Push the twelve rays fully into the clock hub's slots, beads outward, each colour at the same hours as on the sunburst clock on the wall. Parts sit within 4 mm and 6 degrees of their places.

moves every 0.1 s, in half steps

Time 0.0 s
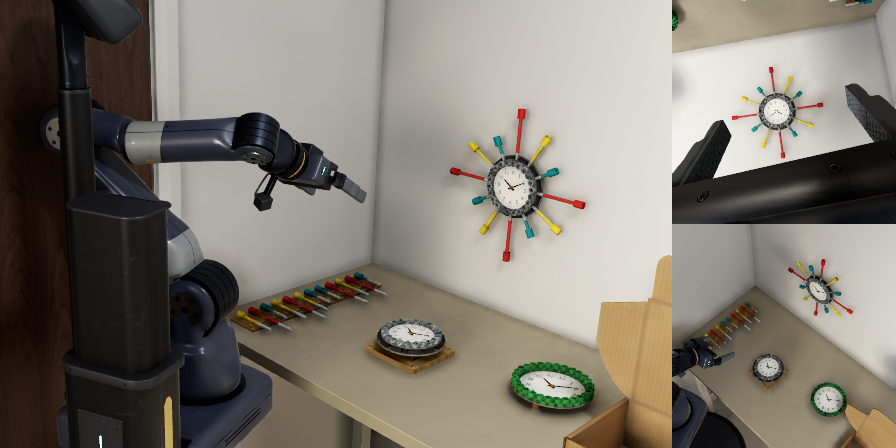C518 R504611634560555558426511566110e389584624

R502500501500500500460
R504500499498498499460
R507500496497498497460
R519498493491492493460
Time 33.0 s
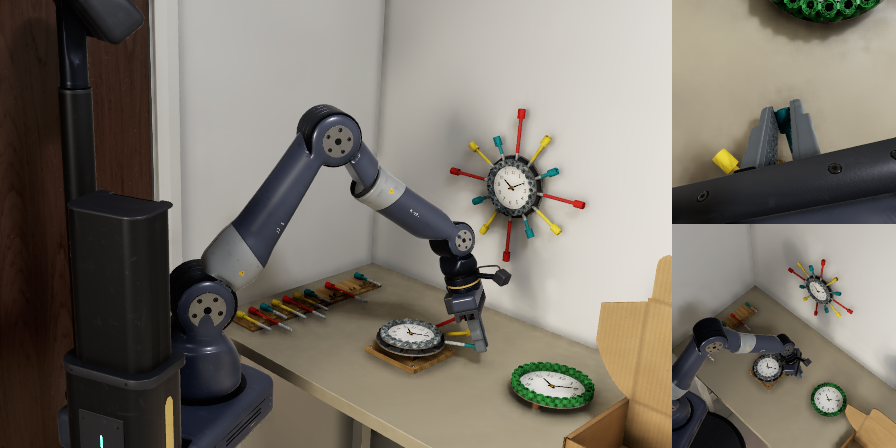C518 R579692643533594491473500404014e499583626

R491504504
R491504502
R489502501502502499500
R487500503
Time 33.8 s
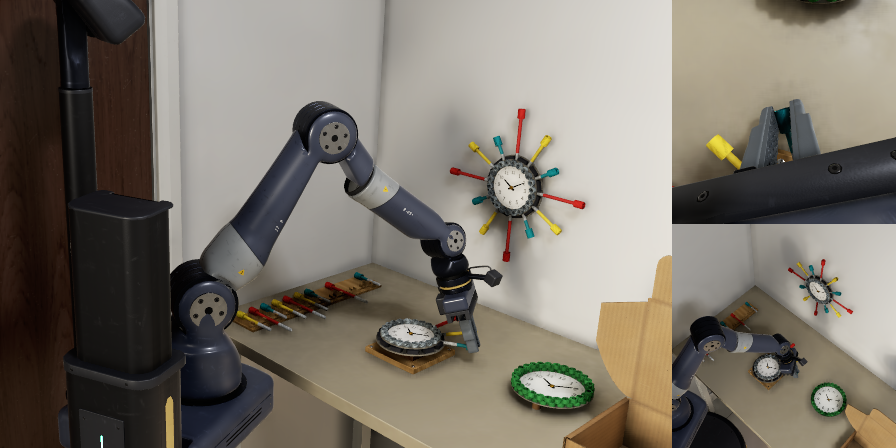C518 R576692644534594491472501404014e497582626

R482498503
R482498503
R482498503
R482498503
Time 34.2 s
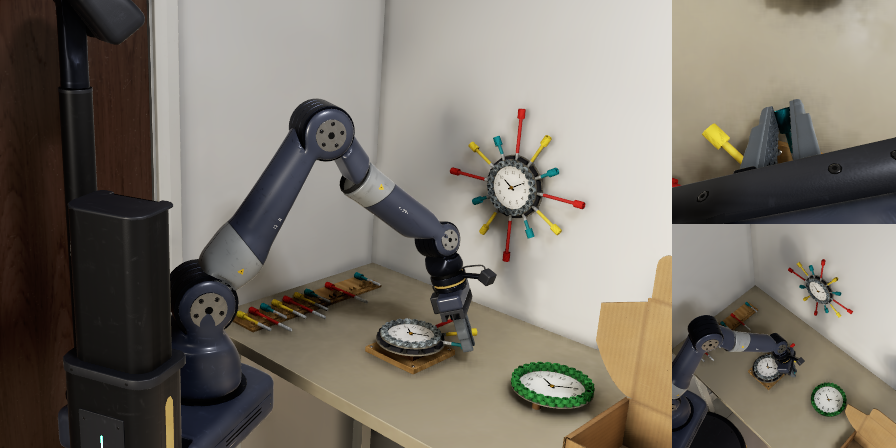C518 R573692645534594491472501404014e495581627

R484498504
R484500504
R487500503
R489498501
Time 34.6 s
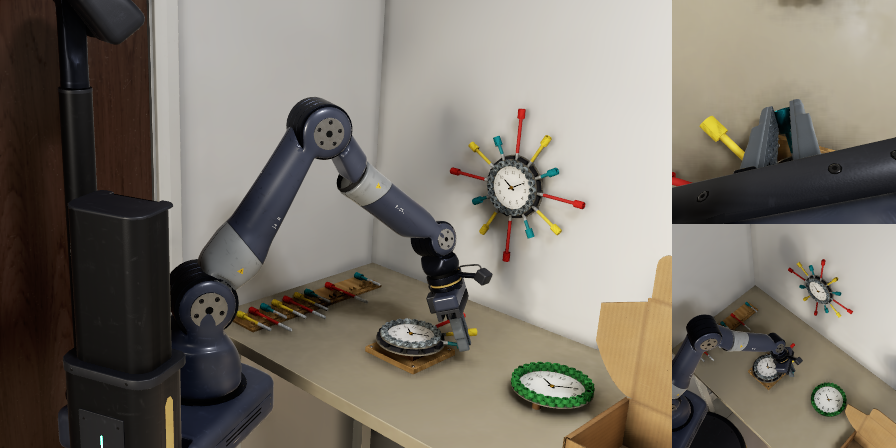C518 R572692645534594491472501404014e494580627

hold
hold
R492500500499500502510
R494500500
R500498500
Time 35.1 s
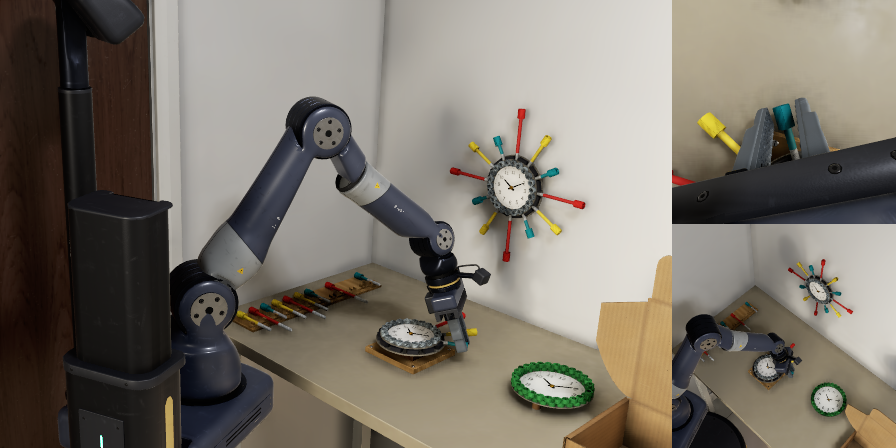C518 R571693645534594491472501404024e494580627

R502496499
R501492498
R500482500
R498466501
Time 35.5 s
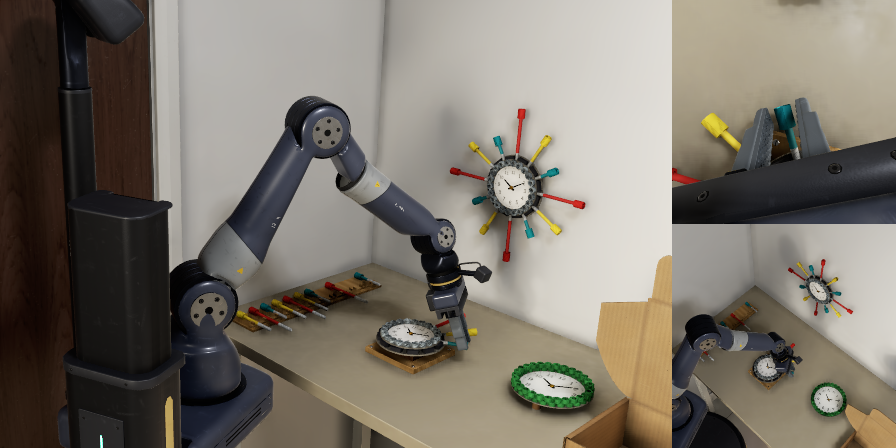C518 R571691645533594491472501404024e493579627

R492454508500496500500
R481454524500484500500
R468462539500472500500
R452474559500452500500
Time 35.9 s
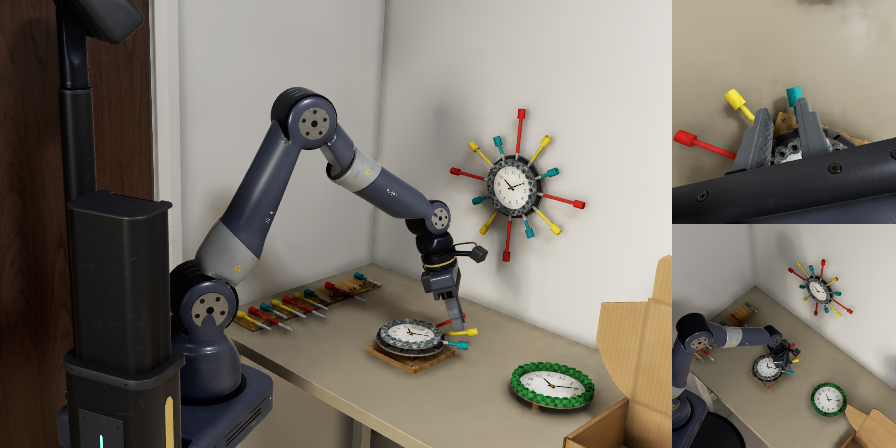C518 R567682650534594495483501401024e486575626

R442488573500436500500
R433498583500424500500
R432500587500420500500
R430500588499418502500
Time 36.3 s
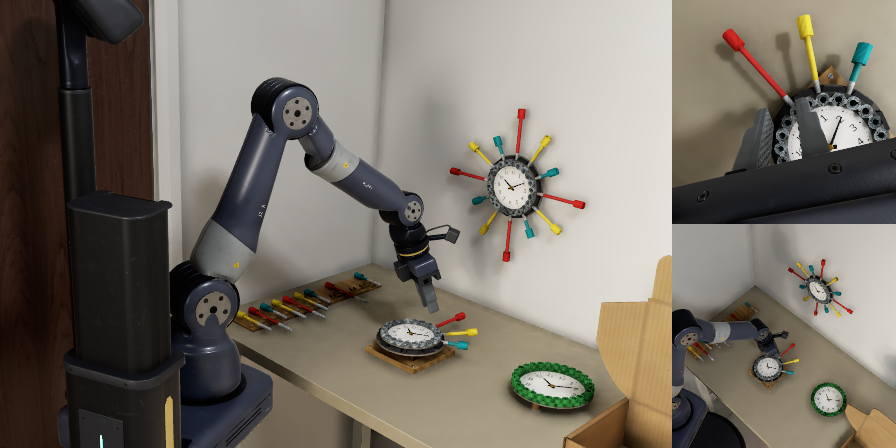C518 R554680667533594512536500407024e478572627

R430500588501416502500
R430500588502414501500
R430500588502414501500
R430500588499416502500
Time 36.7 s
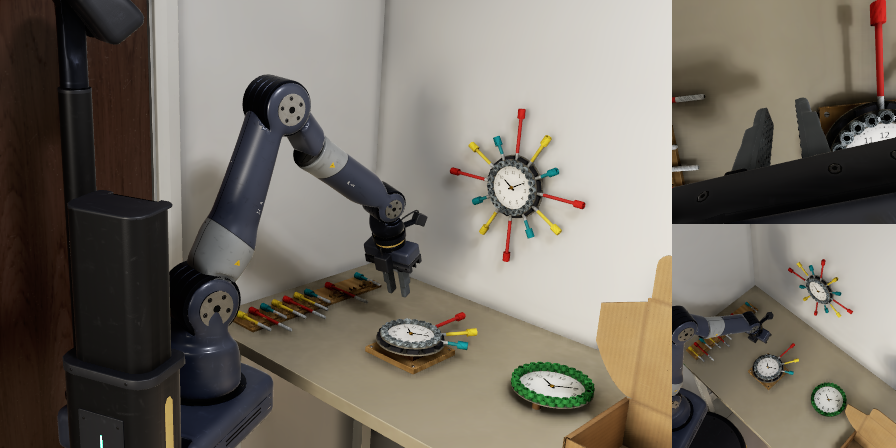C518 R538680687519594529584499446024e475571630

R429500590500416500500
R430500588502416501500
R430500586501416502500
R429506590499414502500
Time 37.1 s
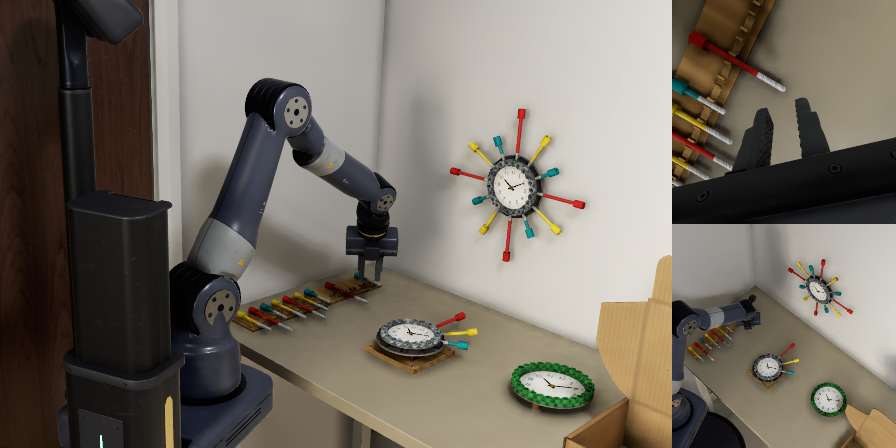C518 R523680706498594534600499507024e476574638

R432512587500418500500
R436520582502424501500
R440526573501434502500
R456526554502454501500
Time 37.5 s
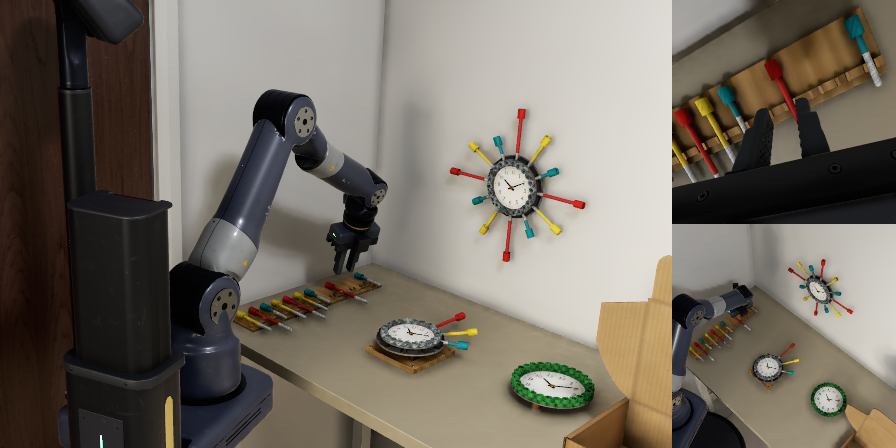C518 R509684724480594528581500559024e478582652

R469522537502472501500
R482512520500486500500
R494506507500496500500
hold
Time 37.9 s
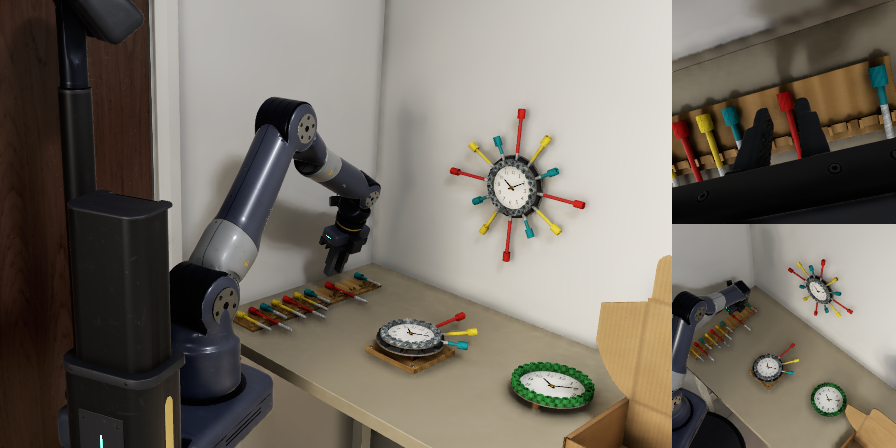C518 R505688730477594525572499569024e479586657

R501500498
hold
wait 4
R501498496
hold
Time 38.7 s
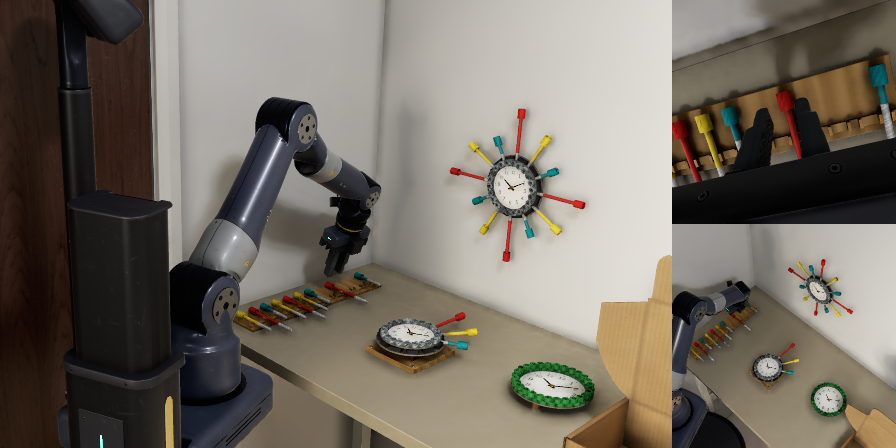C518 R505688729477594525572499569024e479586657

hold
hold
R495516505
R490534507
R489538509
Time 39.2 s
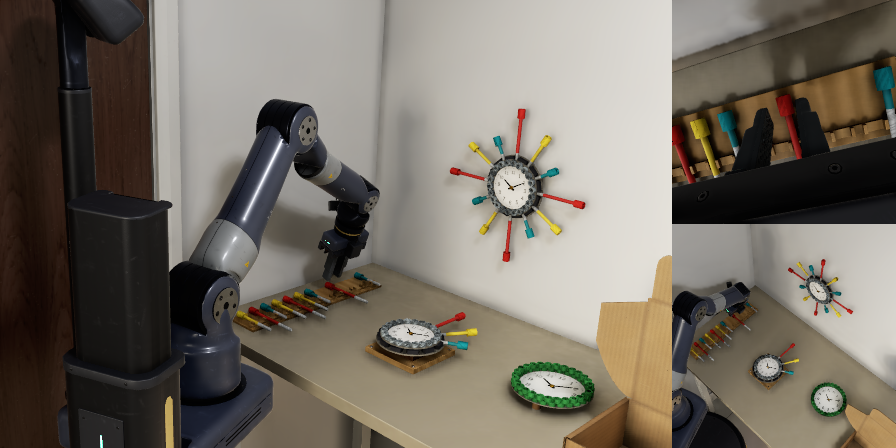C518 R504692730477594525572499569024e479587659

R492532508
R494524507
R495516503
hold
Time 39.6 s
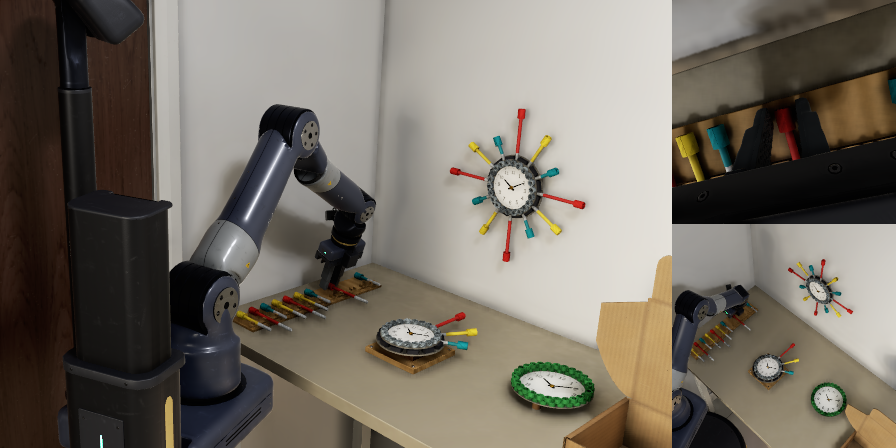C518 R502698732477594525572499569024e480590662

hold
hold
R501498498500500500485
hold
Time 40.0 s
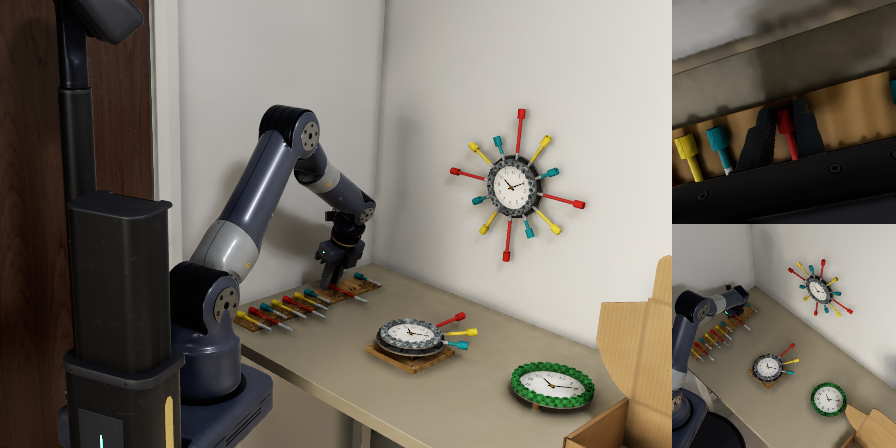C518 R502698732477594525572499569016e480590662

hold
hold
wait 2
R499492498
R499484498
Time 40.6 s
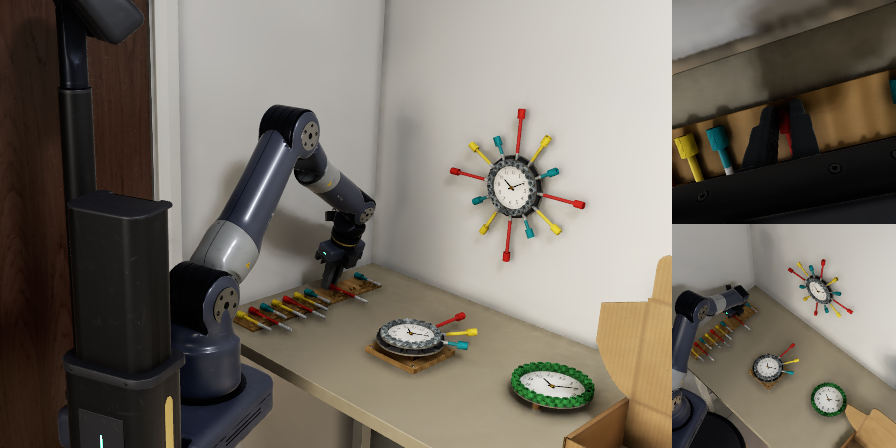C518 R502697732477594525572499569014e480590661

R501466496
R504446493500502500500
R512438480500510500500
R523442463500522500500
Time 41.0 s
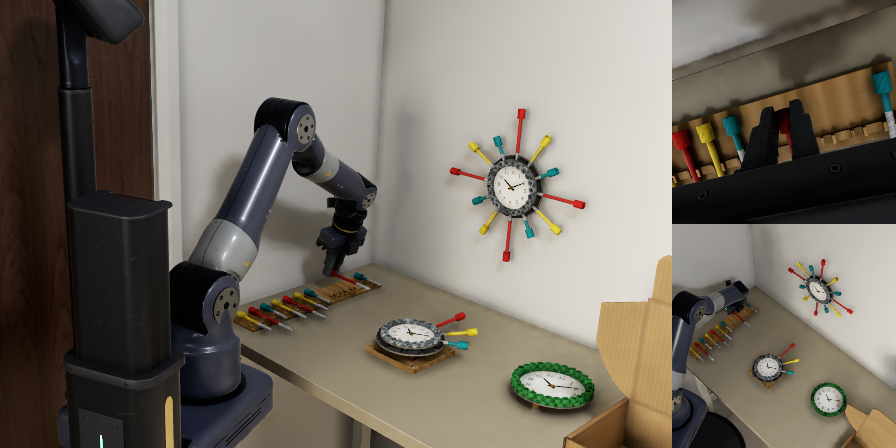C518 R503687730478594526575499567014e478585657

R539458442500538500500
R553478423500558500500
R561492409500572500500
R565496400500582500500
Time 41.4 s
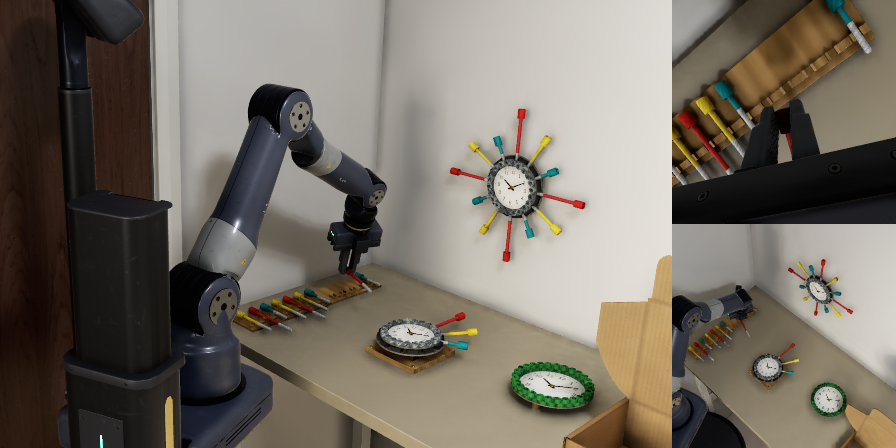C518 R514682715489594533595500532014e476577644

R568498398500586500500
R568500398499586498500
R570500397499588498500
R570498397500588500500
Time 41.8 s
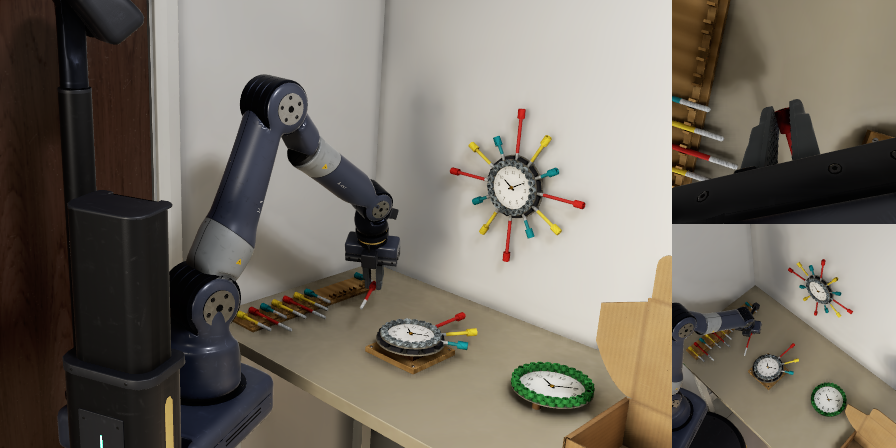C518 R529682693512594533595500468014e474571632

R570500397500588500500
R568500398498588499500
R568500397498588499500
R570498397498586499500
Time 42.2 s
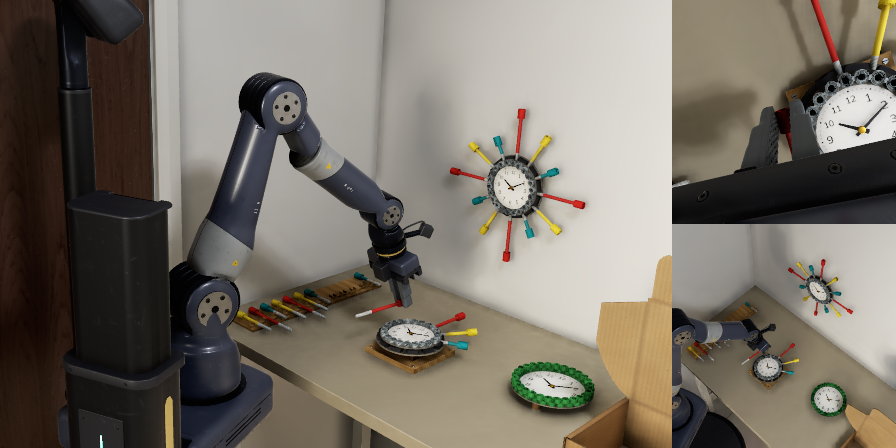C518 R544682670529594520555501416014e474570626

R570498399498588499500
R572500398498590499500
R571500395498590499500
R570500397498588499500
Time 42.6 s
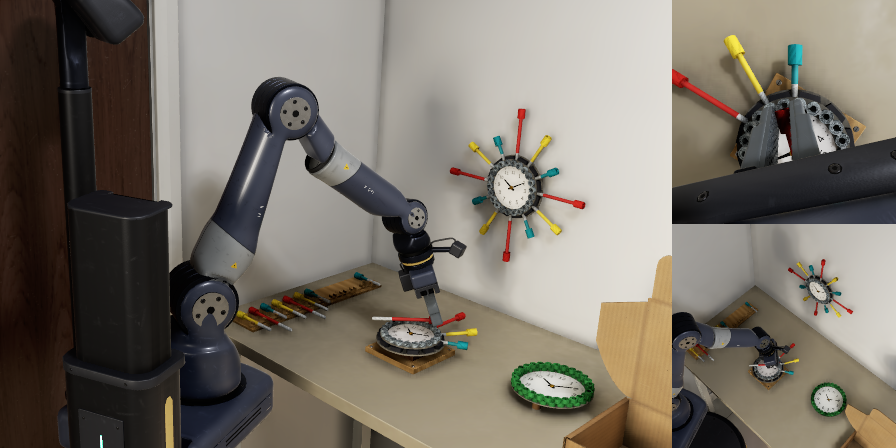C518 R559682648534594498492501400014e480572623

R570500397498584499500
R570500397498578499500
R565500400498566499500
R561504407498550499500
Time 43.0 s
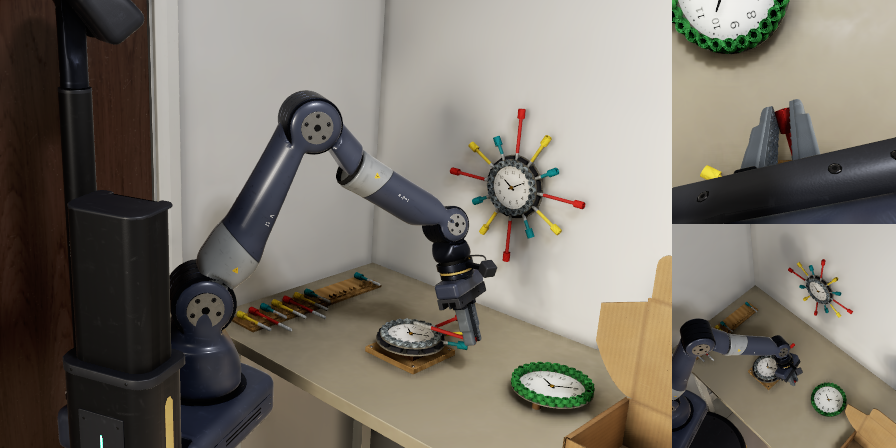C518 R574682626527594480439501421014e492577620

R550512427498530499500
R533524449498514499500
R513530475
R499532496
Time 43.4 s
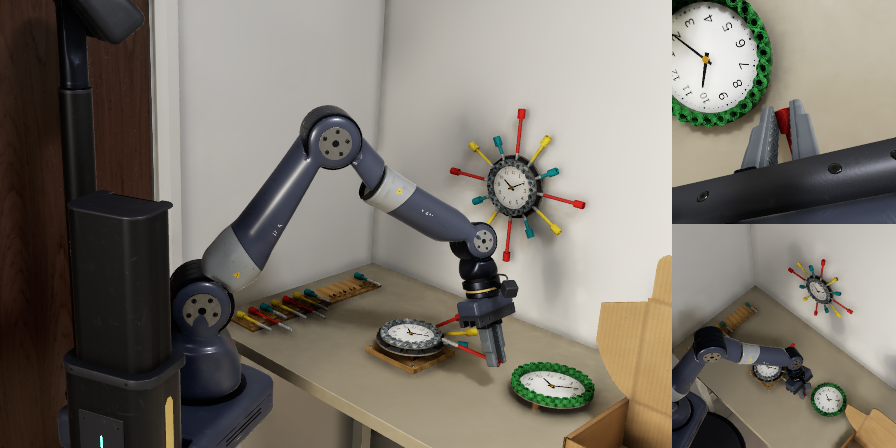C518 R581686614524594476428501431014e500582617

R495526505500500500500
R495516505
R495508503
hold
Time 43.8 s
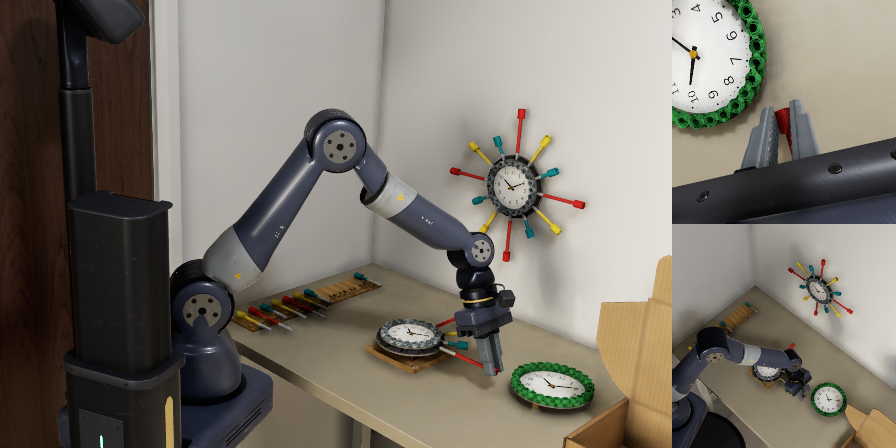C518 R581691615524594475428501431014e501583617

hold
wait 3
R498498501
hold
R498500501
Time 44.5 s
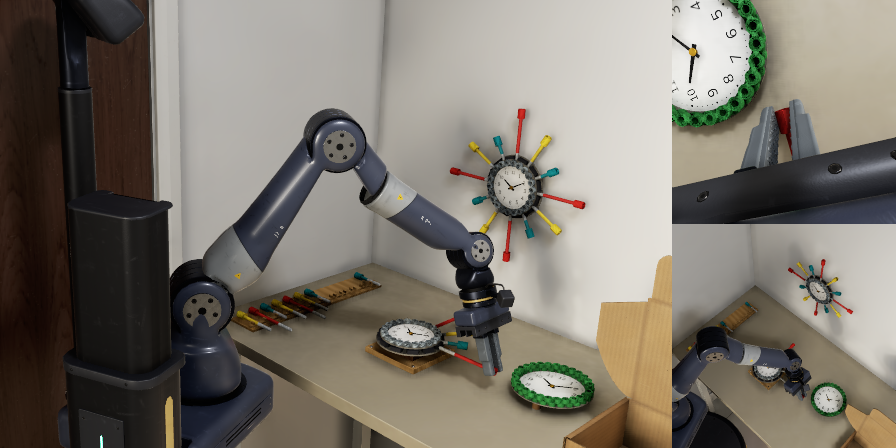C518 R580691615524594476428500431014e501583617

hold
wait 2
R497500503502500501500
R495502505503500503500
R494504507503500503500
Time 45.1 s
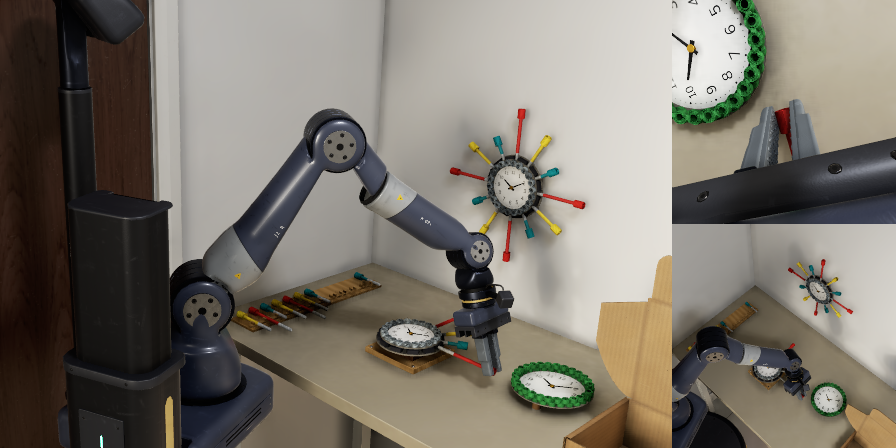C518 R580691616523594477428501431014e501583618

R494506507
R492506506
R492504506
R492502506
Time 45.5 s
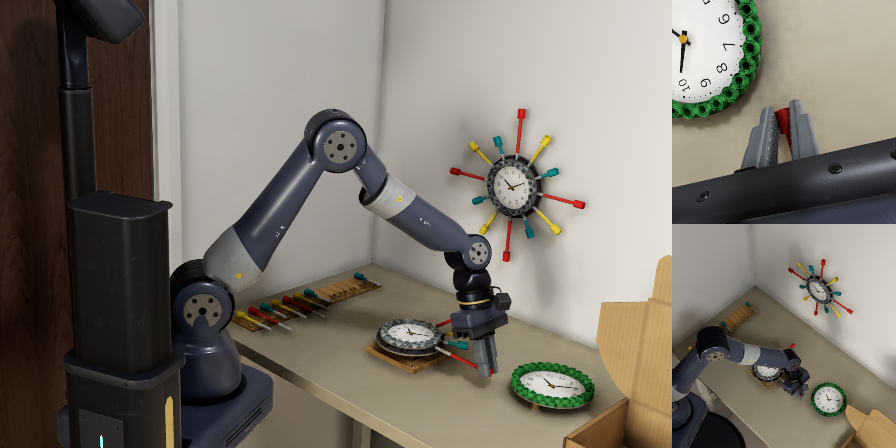C518 R579693617523595477428501431014e501583618

R492500508
R492500508
R489500509
R487500511
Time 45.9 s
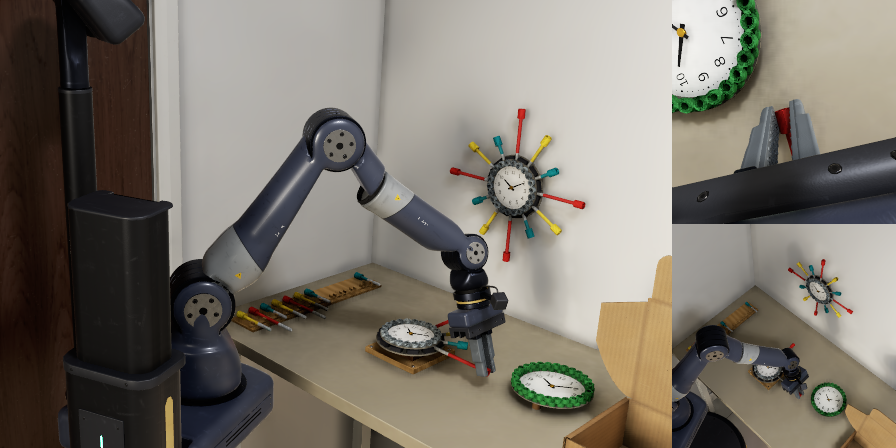C518 R577693619523595477428501431014e501583619

R486498513
R489496511
R489496509
R489496509
